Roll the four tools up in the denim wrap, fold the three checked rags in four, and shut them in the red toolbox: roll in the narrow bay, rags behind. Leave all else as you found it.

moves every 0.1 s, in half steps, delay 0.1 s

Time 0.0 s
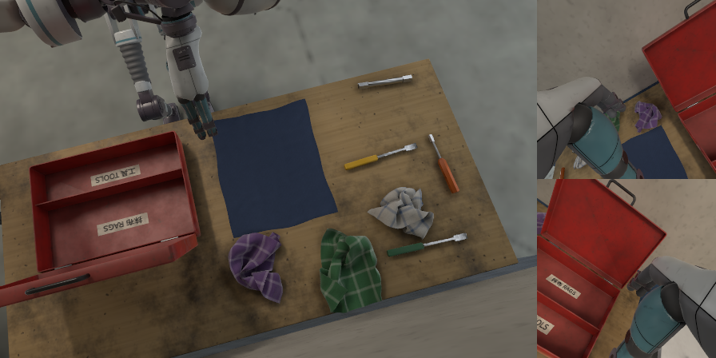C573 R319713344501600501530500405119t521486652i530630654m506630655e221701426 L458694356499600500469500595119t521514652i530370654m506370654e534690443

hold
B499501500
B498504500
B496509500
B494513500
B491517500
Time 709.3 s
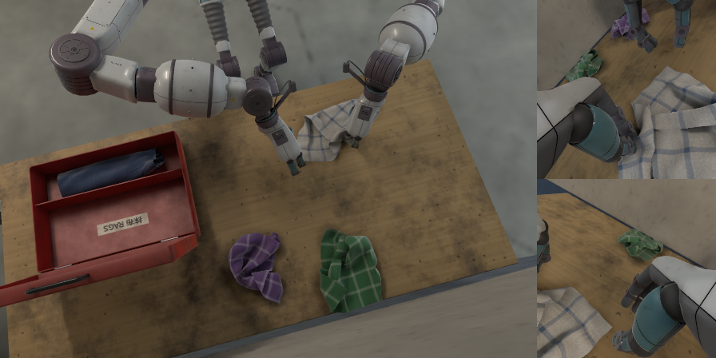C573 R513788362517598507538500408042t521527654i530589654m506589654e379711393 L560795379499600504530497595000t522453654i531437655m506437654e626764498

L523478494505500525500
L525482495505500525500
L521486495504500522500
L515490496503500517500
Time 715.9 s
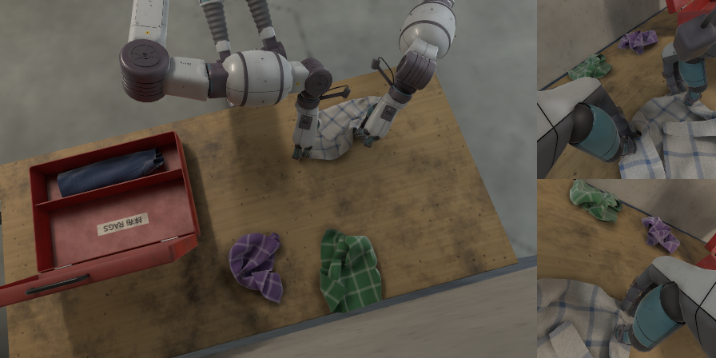C573 R523800374501600502470502405022t521537653i530581654m506579654e421711387 L566789378475597508531500595000t522453654i531437655m506437654e628764501

R503506507t500504500i500496500m500495500
R503504507t500504500i500496500m500495500
R501506506t500504500i500496500m500495500
R501506506t500504500i500496500m500495500
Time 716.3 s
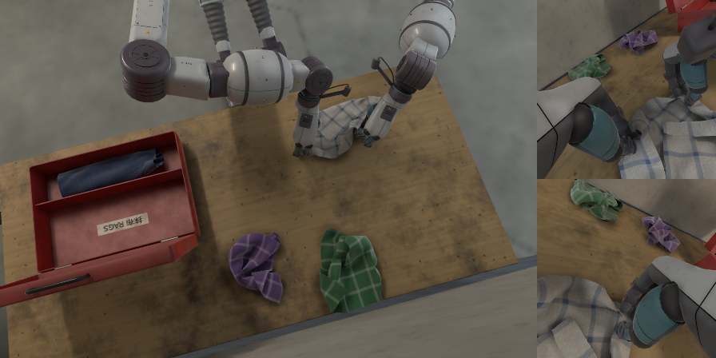C573 R523800375501600502470502405012t522542653i530576654m506573654e421711387 L566789378475597508531500595000t522453654i531437655m506437654e628764501

R501506506t500505500i500496500m500495500
R503506507t500505500i500496500m500495500
Rt500505500i500495500m500495500
Rt500505500i500495500m500495500
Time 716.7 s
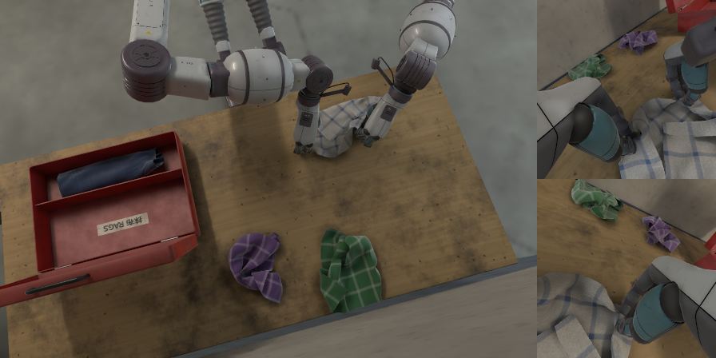C573 R524800376501600502470502405002t522547654i530572655m506567654e422711387 L566789378475597508531500595000t522453654i531437655m506437654e627764501

Rt500506500i500499500m500495500
R500506500t500505498i500496499m500498499
Rt501518494i500487496m501493497
R500506500t503529488i499479493m501490495
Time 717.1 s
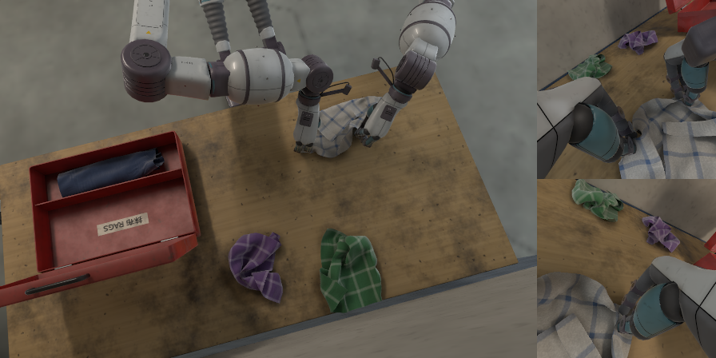C573 R524799376501600502470503405000t521547654i530572655m505565655e422711387 L566789378475597508531500595000t522453654i531437655m506437654e628764501

Rt504535485i499477491m501488494
Ri499478490
hold
hold
R498500499t505535485
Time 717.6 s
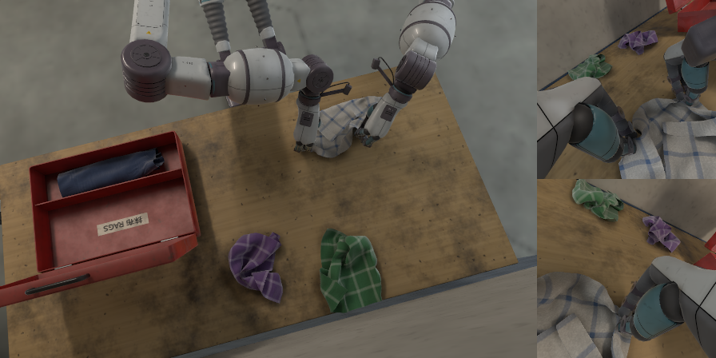C573 R524799376501600503470503405000t520548654i529568655m505563654e422711387 L566789378475597508531500595000t522453654i531437655m506437654e628764501

R499498497
R499490494
R497482493
R498472492
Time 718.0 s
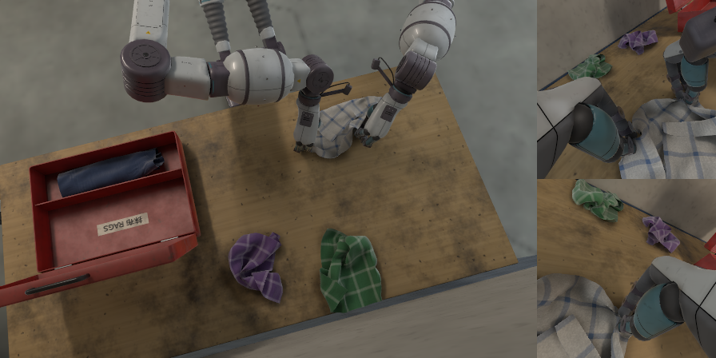C573 R524798376501600503470503405000t520549654i528569655m505563655e422711387 L566789378475597508531500595000t522453654i531437655m506437654e628764501

R498470492
R498470492
R500474493
R501482496e496488502
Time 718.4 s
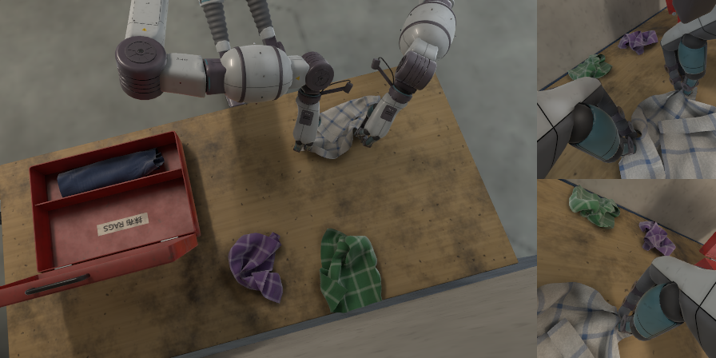C573 R523792374501600503470503405000t520549654i528569655m505563655e420709388 L566789378475597508531500595000t522453654i531437655m506437654e628764501

R499490497e501488503
hold
R500498500
hold
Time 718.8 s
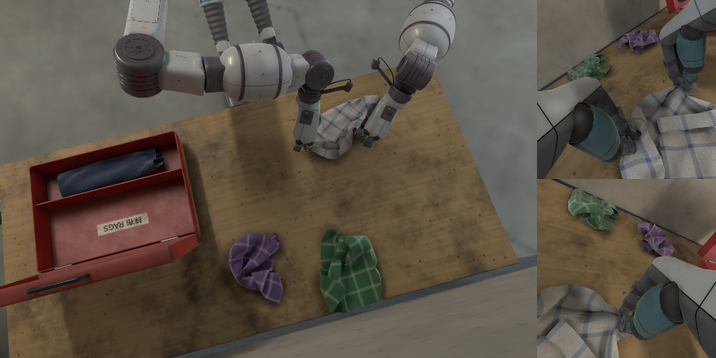C573 R523790374501600503470503405000t520549654i528569655m505563655e420706388 L566789378475597508531500595000t522453654i531437655m506437654e628764501

hold
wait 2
R499494497500498500500 L499494497500498500500
R497484493499496497500 L499484494500496500500
R493466485499490494500 L500468490499492497500
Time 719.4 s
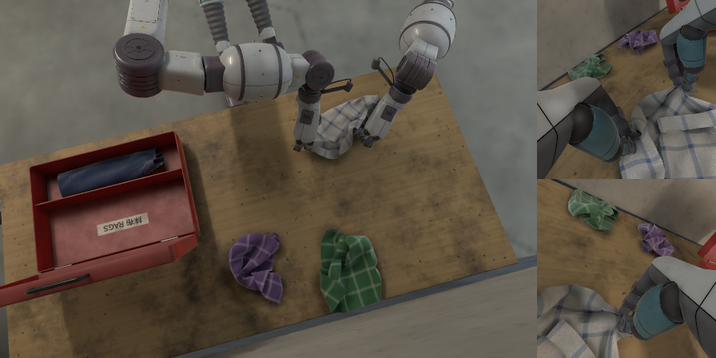C573 R523789373501600503471503404000t520549654i528569655m505563655e418706388 L566789378475597508530500595000t522453654i531437655m506437654e628764501

R490452479499486494500 L499454487499488497500
R489438473497482493500e451474508 L497440483499486497500
R488430472497478491500e443466512 L498434482499484497500
R487426469497478491500 L498432479501482496500
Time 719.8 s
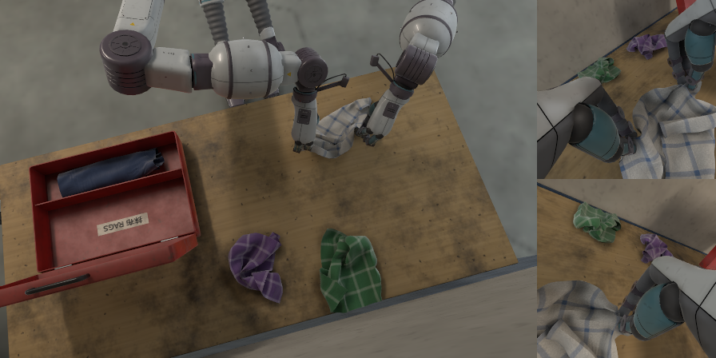C573 R522781370504600502479503402000t520549654i528569655m505563655e412703389 L566781375476597506523500597000t522453654i531437655m506437654e627761498

R484428470497478491500 L498432479501482496500
R487428469497478491500 L498432479499482497500
R487430469497478491500e445486513 L498432479499482497500
R487430466498480492500e451482515 L496432478498484496500
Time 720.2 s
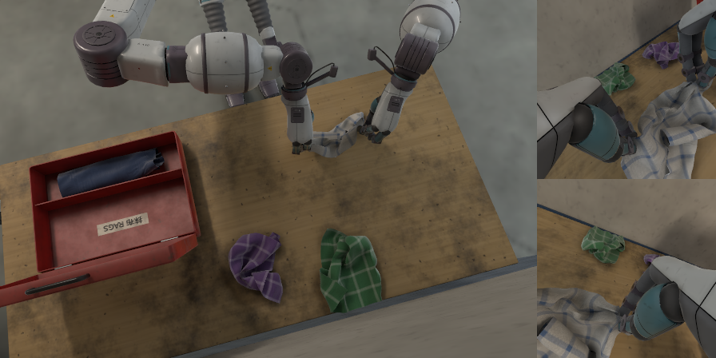C573 R520766363510599501496501400000t520549654i528569655m505563655e400698391 L566766371478597503511499599000t522453654i531437655m506437654e626755492

R485428465500482493500e454484514 L494430477499484497500e491462464
R483430464499486494500e460488512 L491430477499482497500e489460463
R483432461499488494500e468488512 L490430476500482500500e486462461
R483432461501486496500e470490511 L490432476500482500500e484466460
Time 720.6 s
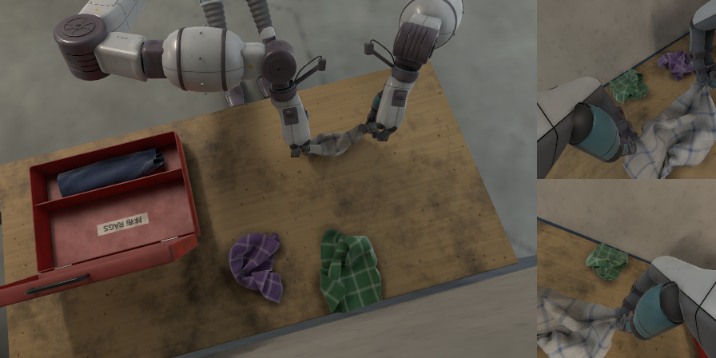C573 R517751357514599502508501400000t521550654i528568655m505563655e391695394 L565752366479598500499500600000t522453654i531437655m506437654e624748484

R483432461501486496500e473492511 L490432476500484500500e481464458
R483432461501488496500e479490510 L490432476499484497500e480460459
R482432463501488496500e482490509 L490432476498482499500e480458462
R482432463501488496500e485492507 L488432475498482499500
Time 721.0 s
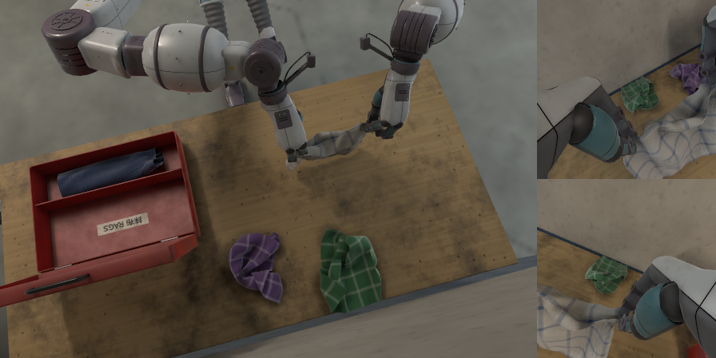C573 R514737349517598504518501402000t521550654i528568655m505563655e386693396 L563738361479598498487500599000t522453654i531437655m506437654e620741476

R483434464501488496500e488492506 L490434476500482500500
R485440465501488496500 L490438479500484500500
R487448469499490497500 L493448483500486500500
R490464479499494497500 L495462487498490499500
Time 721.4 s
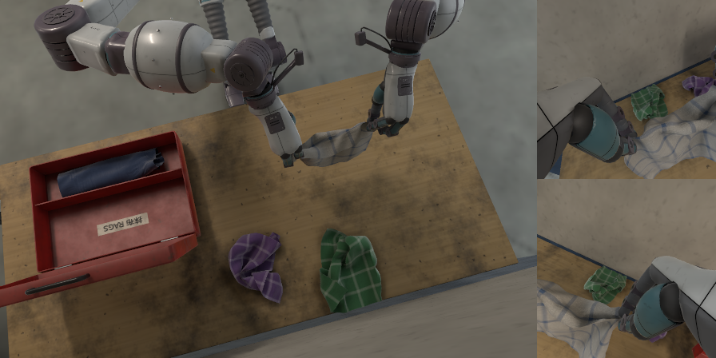C573 R511724342519598506526501404000t521550654i528568655m505563655e383691397 L561725356480598495475500597000t522453654i531437655m506437654e616732469

R496476488499496497500 L497476491
R497490493 L498488496500498500500
hold
hold
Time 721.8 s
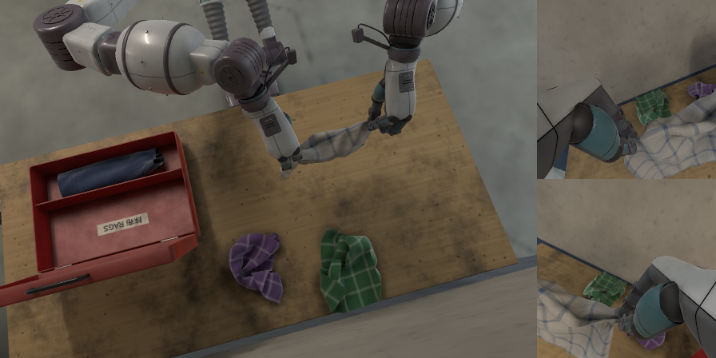C573 R510718338520598507530500405000t521550654i528568655m505563655e383691398 L560719354480598494470500595000t522453654i531437655m506437654e613728465

hold
hold
hold
hold
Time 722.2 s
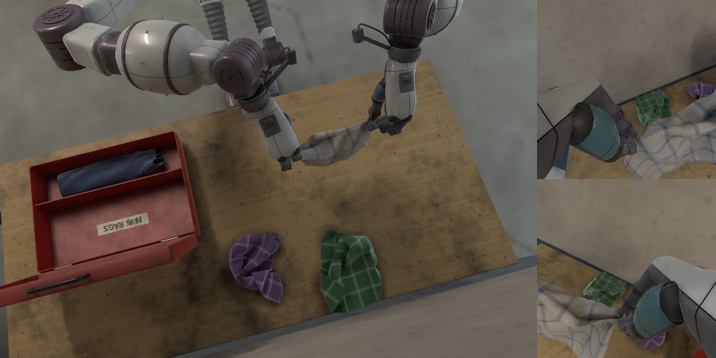C573 R510718338520598506530500404000t521550654i528568655m505563655e383691398 L560719354480598494470500595000t522453654i531437655m506437654e613728465

hold
hold
hold
hold
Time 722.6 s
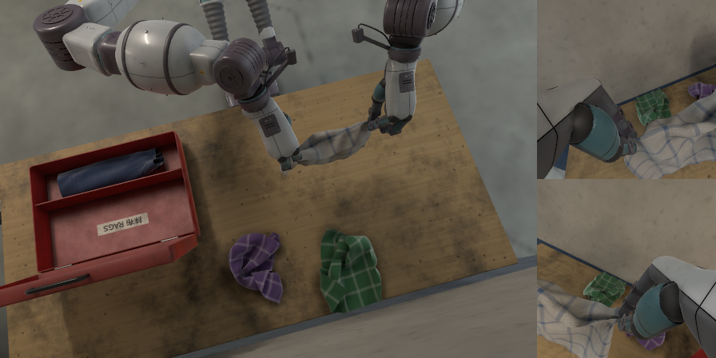C573 R510718338520598506530500404000t521550654i528568655m505563655e383691398 L560719354480598494470500595000t522453654i531437655m506437654e613728465

hold
hold
hold
hold
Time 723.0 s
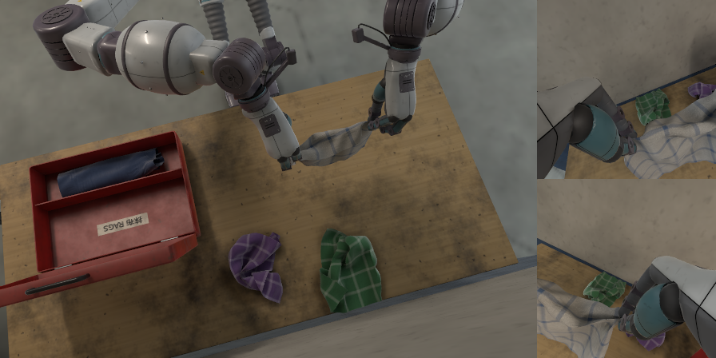C573 R510718338520598506530500404000t521550654i528568655m505563655e383691398 L560719354480598494470500595000t522453654i531437655m506437654e613728465

hold
hold
hold
hold
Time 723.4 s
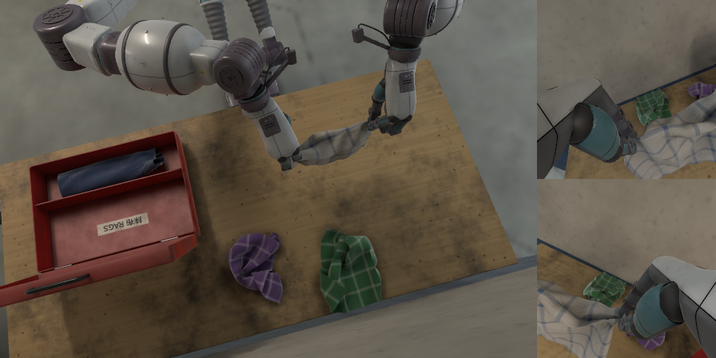C573 R510718338520598506530500404000t521550654i528568655m505563655e383691398 L560719354480598494470500595000t522453654i531437655m506437654e613728465

hold
hold
hold
hold
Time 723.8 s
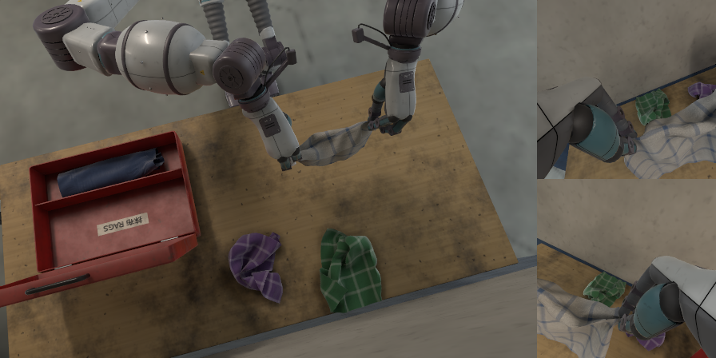C573 R510718338520598506530500404000t521550654i528568655m505563655e383691398 L560719354480598494470500595000t522453654i531437655m506437654e613728465

hold
hold
hold
hold
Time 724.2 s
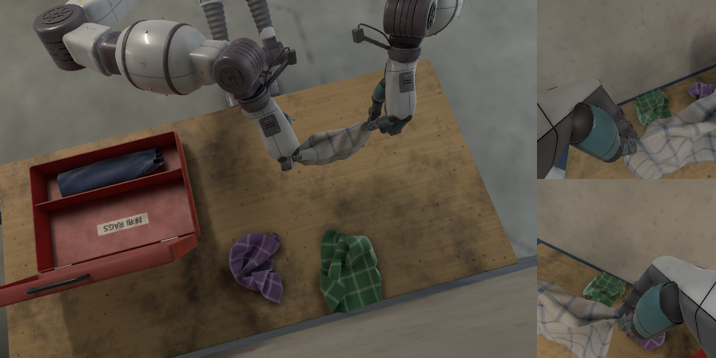C573 R510718338520598506530500404000t521550654i528568655m505563655e383691398 L560719354480598494470500595000t522453654i531437655m506437654e613728465

hold
hold
hold
hold
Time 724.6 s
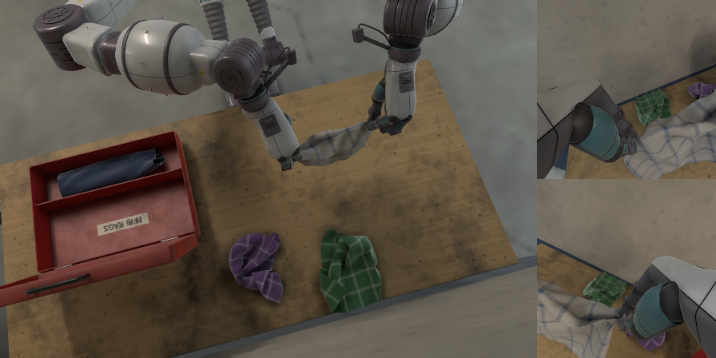C573 R510718338520598506530500404000t521550654i528568655m505563655e383691398 L560719354480598494470500595000t522453654i531437655m506437654e613728465

hold
hold
hold
hold
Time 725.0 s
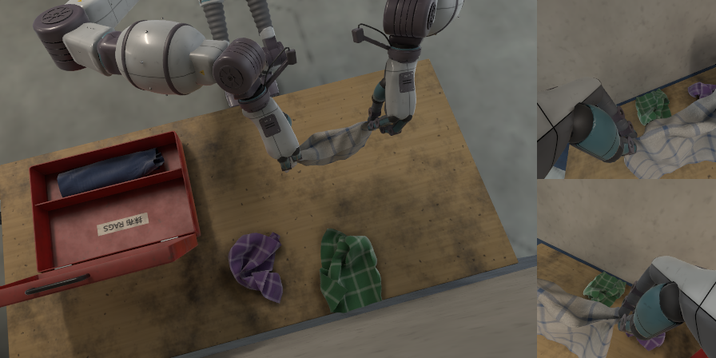C573 R510718338520598506530500404000t521550654i528568655m505563655e383691398 L560719354480598494470500595000t522453654i531437655m506437654e613728465

hold
hold
hold
hold
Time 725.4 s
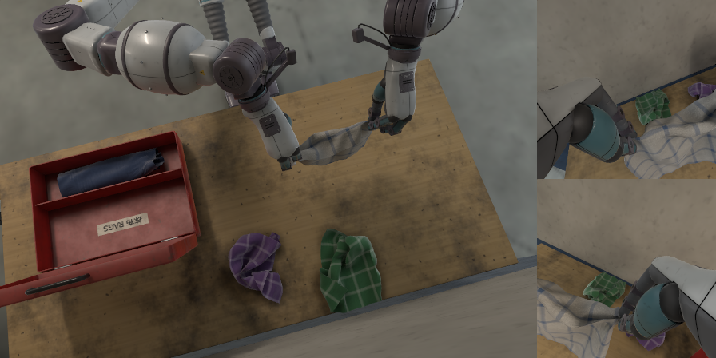C573 R510718338520598506530500404000t521550654i528568655m505563655e383691398 L560719354480598494470500595000t522453654i531437655m506437654e613728465

hold
hold
hold
hold
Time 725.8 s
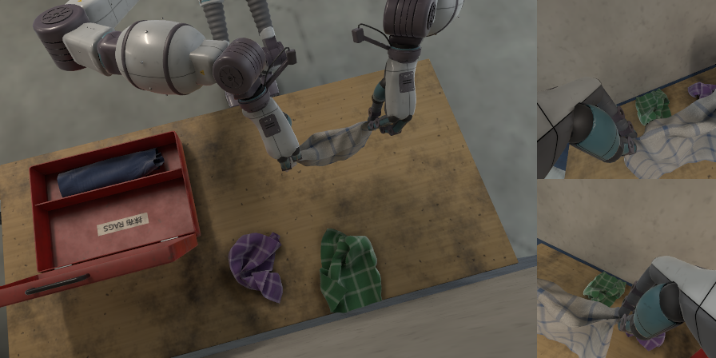C573 R510718338520598506530500404000t521550654i528568655m505563655e383691398 L560719354480598494470500595000t522453654i531437655m506437654e613728465

hold
hold
hold
hold
hold
